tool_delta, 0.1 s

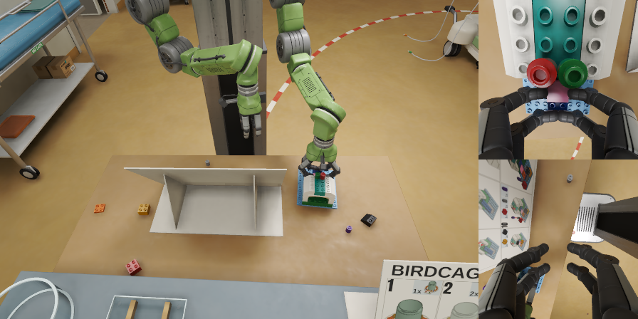R -6 626 721, 0 100 0, -16 0 99, 28, tips 18 -22 147, 18 22 146, -18 22 147, -18 -22 147. L 215 770 634, 0 100 -2, -98 1 18, 25, tips 19 20 130, 18 -22 130, -18 -6 129, -18 6 129. Base. Camera 802, -5 73 68, 100 7 0

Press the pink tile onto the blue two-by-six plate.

R500499500500500500499t500500500i500501500m500500500r500500500 L498501511499499500485t500492497i501514495m500511494r500489495 B500500500
